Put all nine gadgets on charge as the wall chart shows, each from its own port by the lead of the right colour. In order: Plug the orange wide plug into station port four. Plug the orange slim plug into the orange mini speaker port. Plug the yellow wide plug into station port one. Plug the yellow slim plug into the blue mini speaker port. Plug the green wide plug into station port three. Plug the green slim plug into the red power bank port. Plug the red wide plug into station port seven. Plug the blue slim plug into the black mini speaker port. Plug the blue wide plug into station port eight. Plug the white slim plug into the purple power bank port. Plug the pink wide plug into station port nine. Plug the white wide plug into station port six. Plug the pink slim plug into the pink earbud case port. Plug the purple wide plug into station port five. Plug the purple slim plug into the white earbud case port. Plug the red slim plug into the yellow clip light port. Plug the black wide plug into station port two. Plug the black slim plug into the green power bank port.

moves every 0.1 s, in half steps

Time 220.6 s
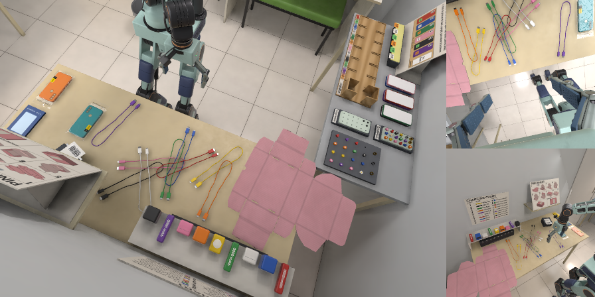C567 R486696399500600500406500535138e461594477

hold
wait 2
Re489500497
hold
Re488500495
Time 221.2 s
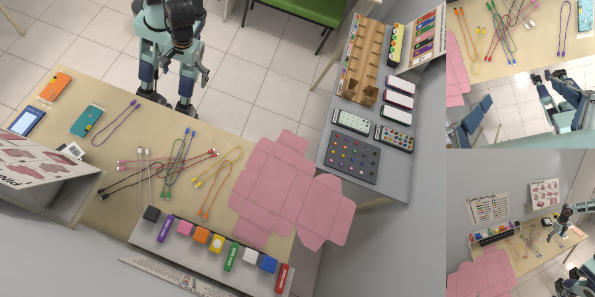C567 R486696399500600500406500535138e460594476

hold
hold
hold
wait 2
B500501500
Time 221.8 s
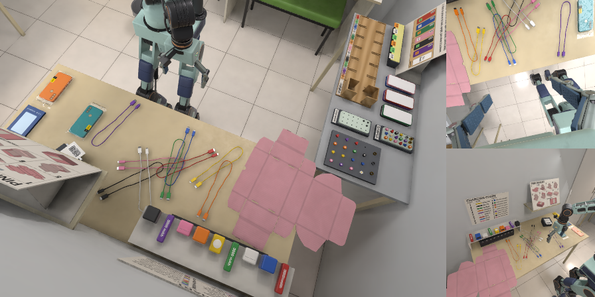C567 R486696399500600500406500535138e459594476

B501504500
B501508500
B501511500
B502513500
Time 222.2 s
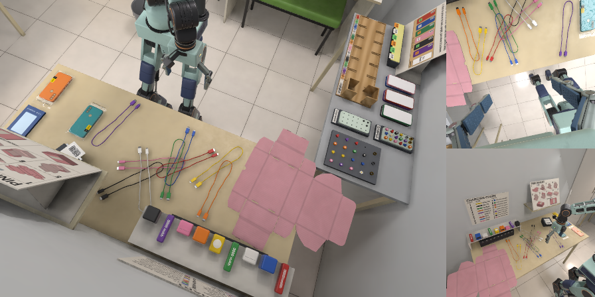C567 R490696397500600500406500535138e461594474

B503516500
B503520500
B503522500
B503524500
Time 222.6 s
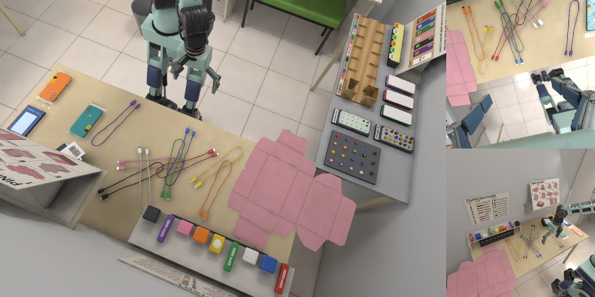C567 R497696393500600500406500535138e469594470

B504527501
B504529501
B504532500
B505534500
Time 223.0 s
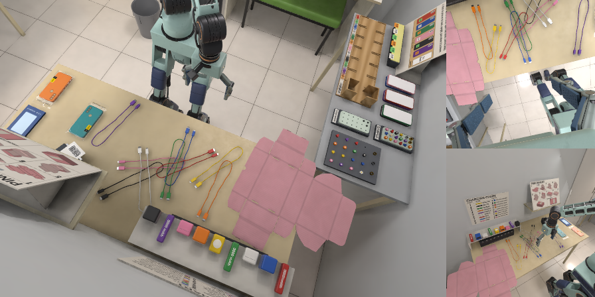C567 R509696387500600500406500535138e480594464

B505535500
B505535500
B505537500
B505538501
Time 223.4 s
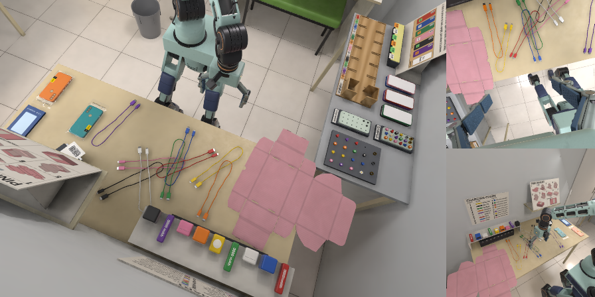C567 R523696379500600500406500535138e494594457

B506539501
B506539500
B506540500
B505540500
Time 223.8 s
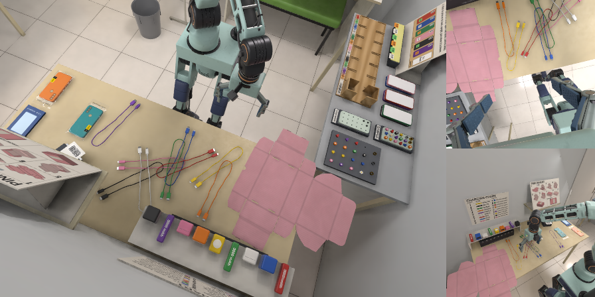C567 R538696370500600500406500535138e509594448

B505539500
B505538500
B505538501
B505536501
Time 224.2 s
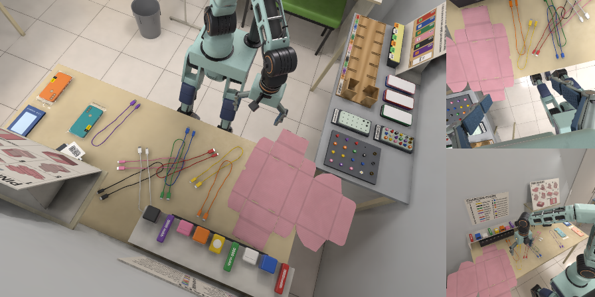C567 R554696362500600500406500535138e524594440

B505534500
B505533500
B505532500
B504529500
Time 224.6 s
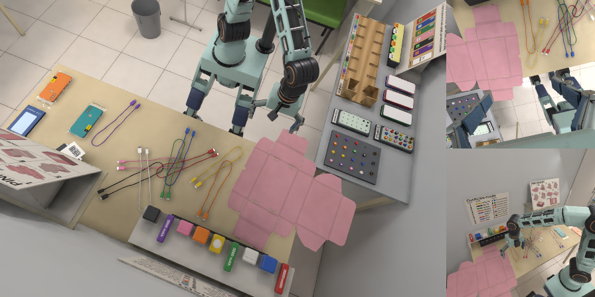C567 R566696355500600500406500535138e537594433

B504527500
B503525500
B503522500
B503519500
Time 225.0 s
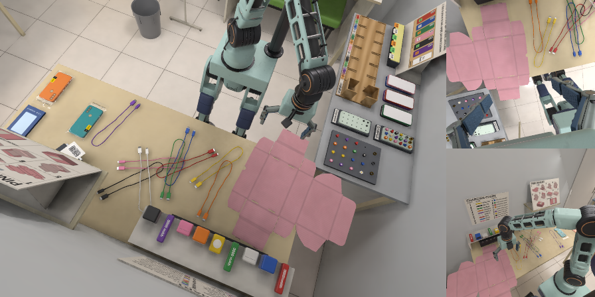C567 R575696350500600500406500535138e546594428

B503517501
B502514501
B501511500
B501507500
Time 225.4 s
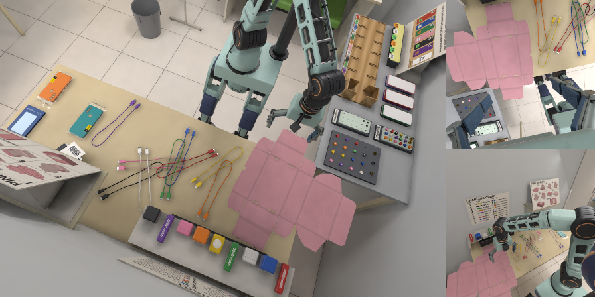C567 R580696348500600500406500535138e552594425

B501504500
hold
hold
R483512487500500500460
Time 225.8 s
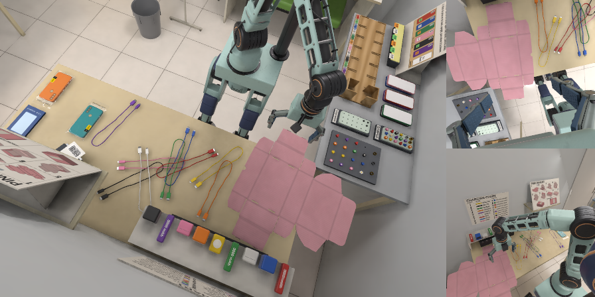C567 R581696347500600500406500535138e553594424

R463528473498500501460
R442546455497502502460
R429556444492504502460
R422562437489504504460
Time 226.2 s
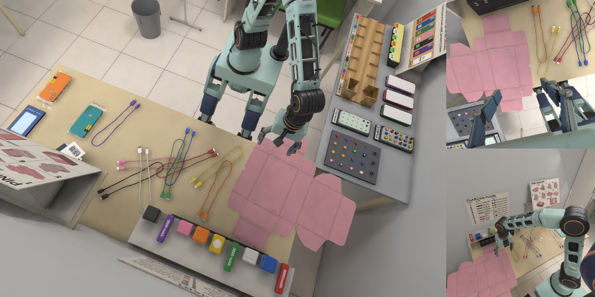C567 R568707336499600497407500536092e553596417

R419564436487504505460
R419562436485504506460
R416564435485504506460
R419562436485504506466
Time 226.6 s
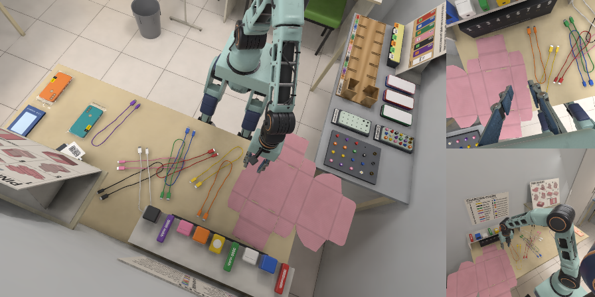C567 R550721322495599488408500539034e551601405

R416564435486504508500
R416562435486504508500
R419562436487504505500
R419562436485504506500
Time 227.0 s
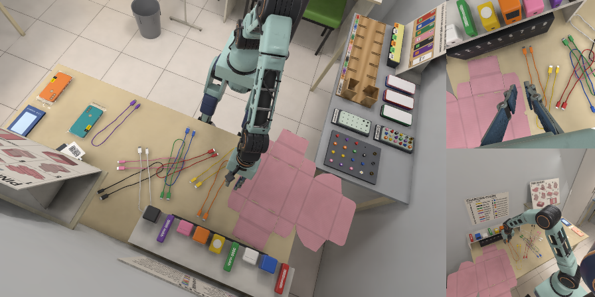C567 R533735308490597479409500542021e547609391

R416564435485504506500
R418566434485504506500
R422568437488504507500
R436574449491504505500
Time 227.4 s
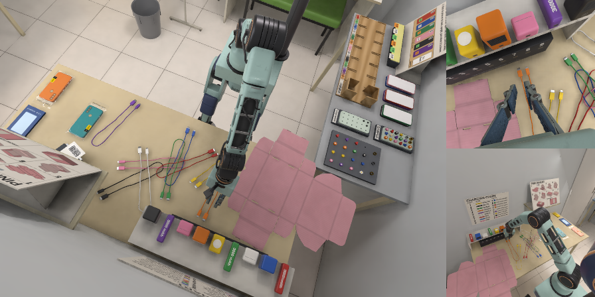C567 R516749294486595472411500545021e541621377

R456572463493502504500
R474560478
R492542491
R500524496
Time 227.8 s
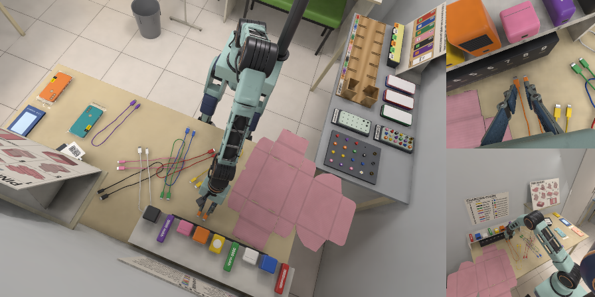C567 R511761290484594470411500546021e538631369

R502514499
hold
R501502502
hold
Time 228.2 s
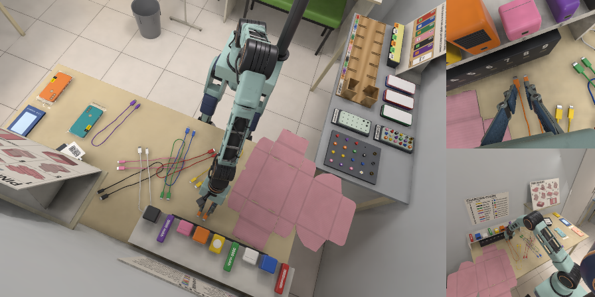C567 R511762290484594470411500546021e538632369

hold
hold
R501502497
R501504495500498500500
R503506494
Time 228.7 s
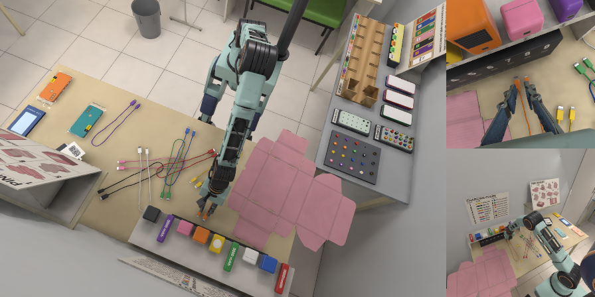C567 R511763289484594469411500545021e538632368

R503506494499498498500
R505506493
R504506491500498500500
R507506492
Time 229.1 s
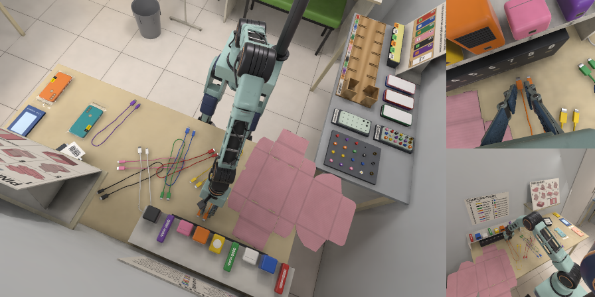C567 R512764288485594469410500544021e537634367

R505506493500498500500
R501506495
R501508497
R500510500
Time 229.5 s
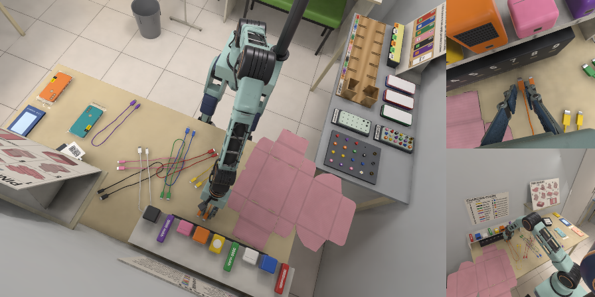C567 R513766287486594469410500543021e537635366

R500510500
R499510498
R499510498
R500510500
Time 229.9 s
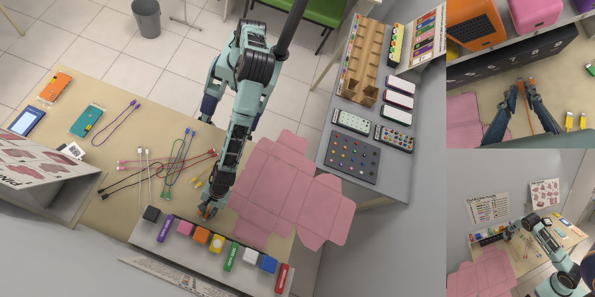C567 R513768287486594469410500543021e537637366

R501510502
R500510500
R500510500
R500510500
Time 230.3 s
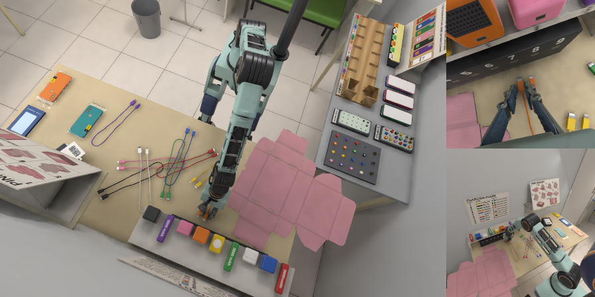C567 R513770287486594469410500543021e537638365

R500500500
hold
hold
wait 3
R500500500500500500478
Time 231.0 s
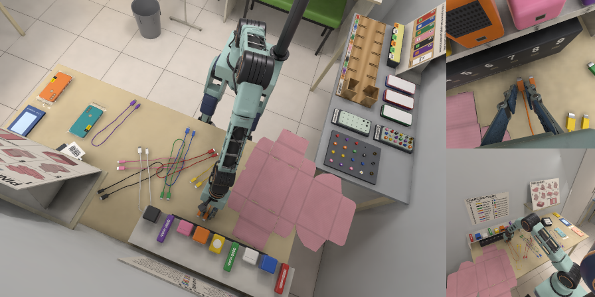C567 R513770287486594469410500543021e537638365

hold
hold
hold
hold
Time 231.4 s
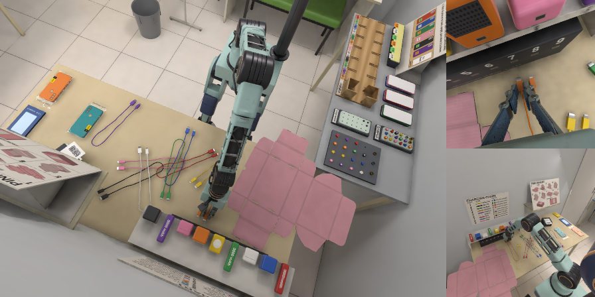C567 R513770287486594469410500543015e537638365

hold
R504472500
R512442500500498500500
R537420500500496500500
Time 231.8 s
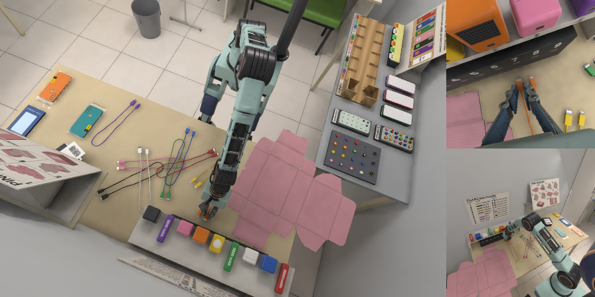C567 R514764287486594469410501543015e538634367

R564420500500494500500
R594456499501494502500
R612498493503492501500
R594524467503494501500
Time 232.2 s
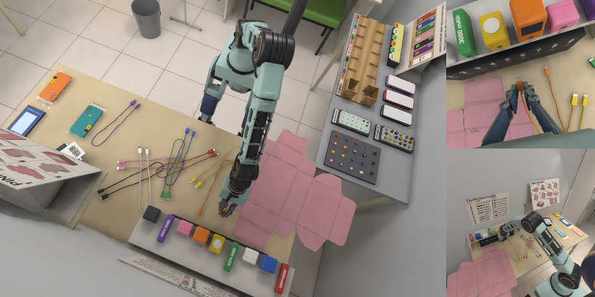C567 R533754287487594468407500538015e550627371

R558524444500496500500
R522516450
R503508468
R493502481497498499500
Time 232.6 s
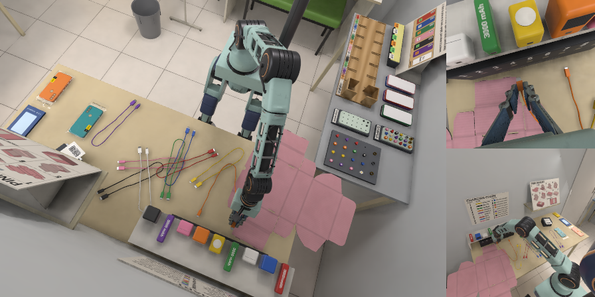C567 R540758277487594469407500536015e553635366

R494502485
R496500489
R496500493
hold
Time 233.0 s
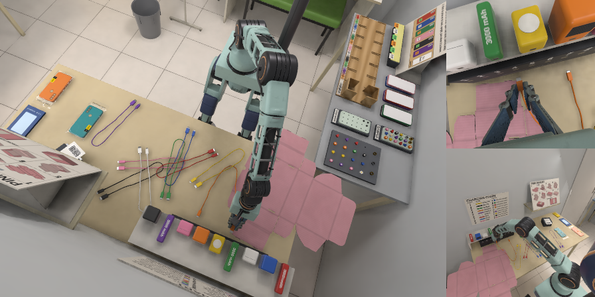C567 R539758275488594468407500536015e552637365

R498500497
hold
hold
hold
hold
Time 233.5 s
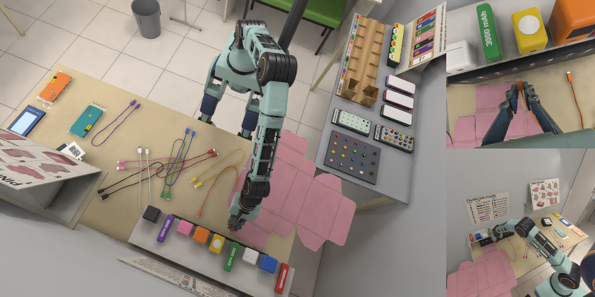C567 R539758274488594468407500536015e552637365

R498500497500502500500
R498500492
R497502490500502500500
R497500490500502500500
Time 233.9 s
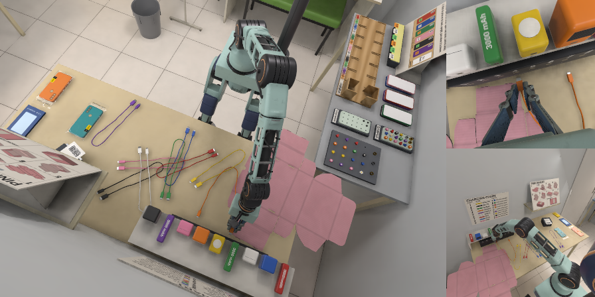C567 R538758273487594468407500537015e552639364

R497498490500502500500
R497500490500502500500
R498502489500502500500
R498502492
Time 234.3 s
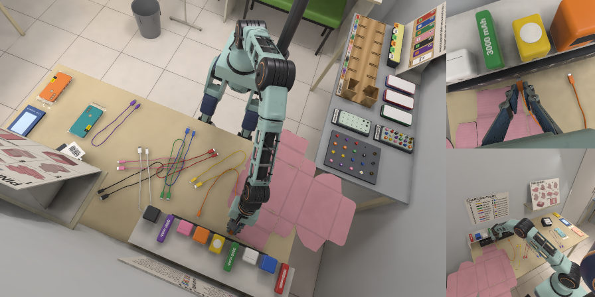C567 R538758270487594469408500538015e552640363

R497500490
R497498490
R497500490
R496500489
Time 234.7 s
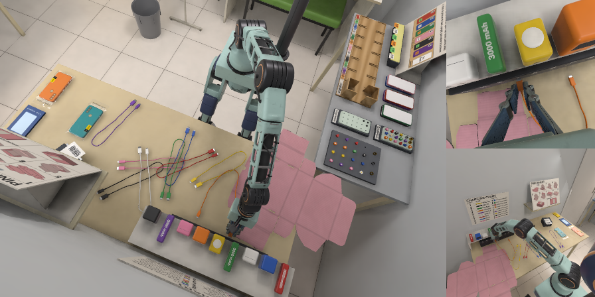C567 R537758269487594469408500538015e551642363

R493500488
R492500486
R491500484
R492500482
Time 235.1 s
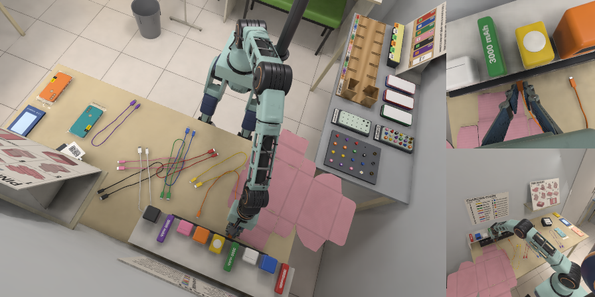C567 R537758267487594470408500538015e551644362

R491500480
R491500480
R499502498500500500500
R499502498496500500500
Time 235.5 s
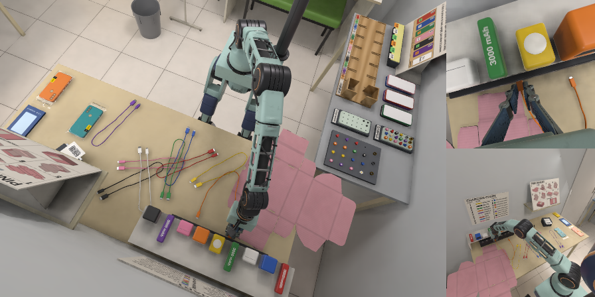C567 R537758267487595470408500538015e550644361

hold
hold
hold
hold
R500500500
